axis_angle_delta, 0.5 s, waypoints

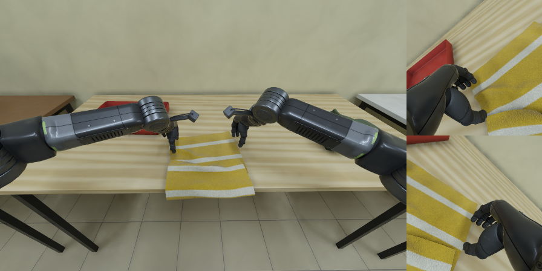R 632 -134 86, -1 5 -100, 99 15 0, 47, tips 15 16 125, 21 77 126, 4 78 126, -13 78 122, -27 80 109. L 624 110 70, 0 -4 -100, -100 -6 0, 62, tips 15 -9 124, 21 -85 125, 4 -87 125, -12 -87 122, -27 -87 110. Base. Head 0 29. Camera 174 0 469, 78 0 -63, 0 -100 0

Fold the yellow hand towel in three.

right position: 7.0 1.6 -0.6; rotation: -0.45 -0.33 0.83 1.3; gripper: 4.4; thumb: 0.0 0.1 0.0; index: 0.0 0.0 0.0; middle: 0.0 -0.2 0.0; ring: 0.0 0.0 0.0; little: 0.0 -0.1 0.0
left position: 5.0 1.3 0.0; rotation: 0.12 -0.04 0.99 5.5; gripper: 4.6; thumb: 0.0 -1.1 0.0; index: 0.0 1.0 0.0; middle: 0.0 0.9 0.0; ring: 0.0 0.9 0.0; little: 0.0 0.7 0.0
base: 0.0 0.0 0.0
head: 0.0 -0.1
